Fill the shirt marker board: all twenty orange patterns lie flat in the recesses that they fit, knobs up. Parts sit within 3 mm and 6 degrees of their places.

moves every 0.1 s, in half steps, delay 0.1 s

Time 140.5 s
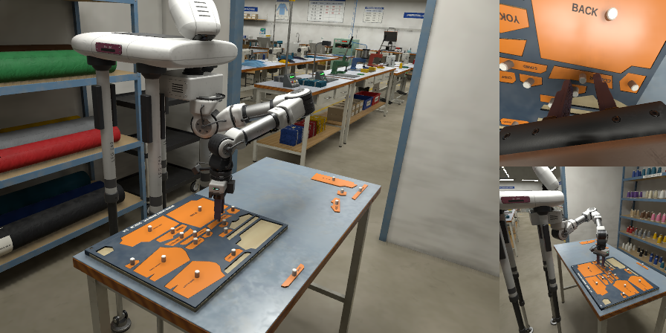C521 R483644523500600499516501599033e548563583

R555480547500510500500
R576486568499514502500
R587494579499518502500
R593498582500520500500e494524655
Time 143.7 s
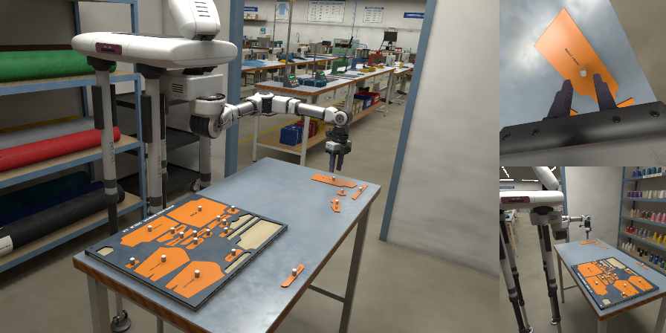C521 R600646627500600500583500555033e522586673

R499552502
R499532502
R500516500
R500506500
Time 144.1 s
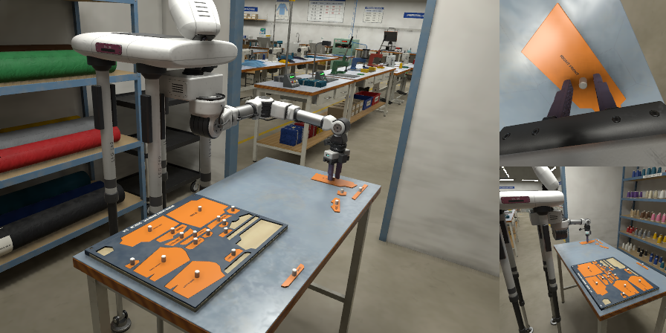C521 R600654628501600500583499555033e522590673

hold
R500500500500500500466
hold
hold
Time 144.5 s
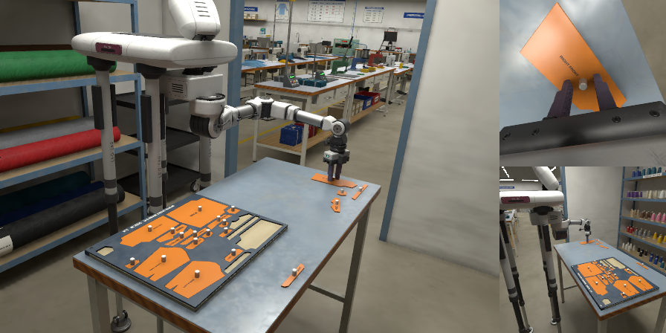C521 R600654628501600500583499555025e522590673

hold
hold
hold
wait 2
R500470500
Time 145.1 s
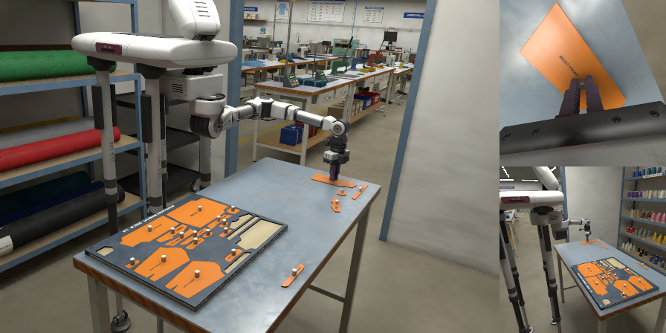C521 R600654628501600500583499555011e522590673

R498442499500502500500
R490436487500506500500
R479448469500512500500e497480500
R457462440500522500500e497484500
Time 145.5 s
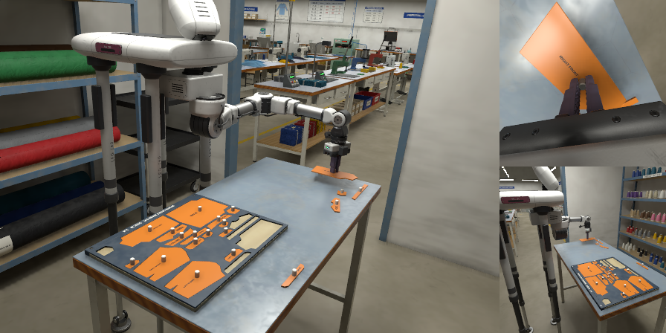C521 R598642624501600500586499551011e521584673

R438474413499532502500e504490495
R429484398499538502500
R425492394500540500500
R425496394500540500500
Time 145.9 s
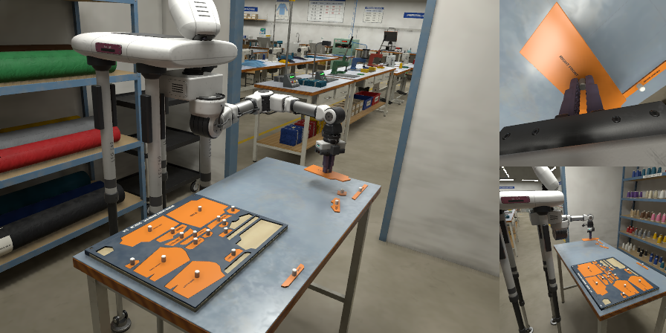C521 R583638604501600500596499527011e523582671

R425498394499538502500
R424500391499540502500
R424500391500540500500
R423500393500540500500
